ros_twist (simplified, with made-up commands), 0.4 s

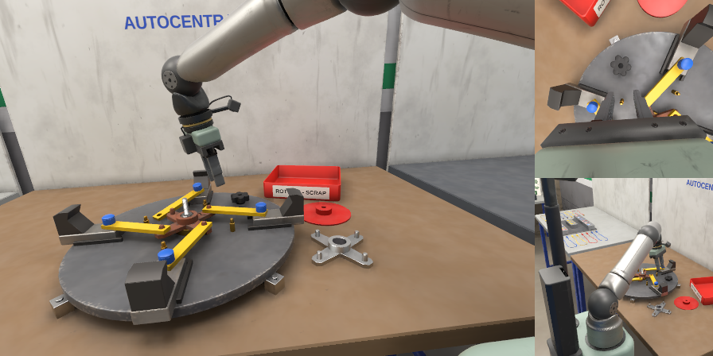R 581 404 114, 12 -18 -98, -91 -42 -3, 34. Camera -4 332 287, 95 -8 -30, -9 -99 -5

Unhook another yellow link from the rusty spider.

twist: {linear: {x: -0.157, y: -0.161, z: -0.012}, angular: {x: 0.36, y: 0.11, z: -1.32}}
gripper: {position: 0.034}
